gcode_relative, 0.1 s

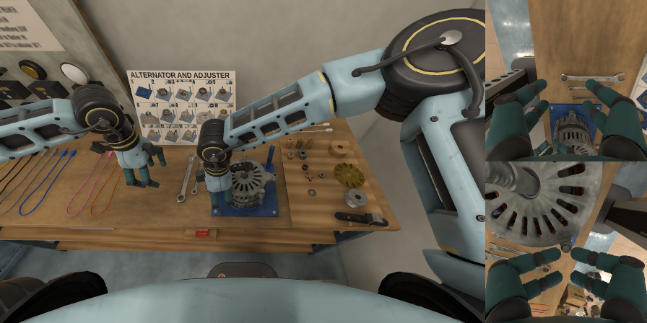R 343 73 112, -3 8 -100, -96 -27 0, 11, tips 19 -14 109, 19 13 109, -19 13 109, -19 -13 109. L 379 260 164, 1 0 -100, 100 0 1, 55, tips 19 35 132, 19 -36 131, -19 -35 131, -19 35 131. Base. Head 0 54. Camera 126 2 577, 58 0 -81, 0 -100 0

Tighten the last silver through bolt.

T1 G91 G1 X-3.3 Y-3.6 Z-0.4 A0.0 B0.0 C12.2 S10.6
T2 G91 G1 X0.0 Y0.0 Z0.0 A0.0 B0.0 C0.0 S54.6
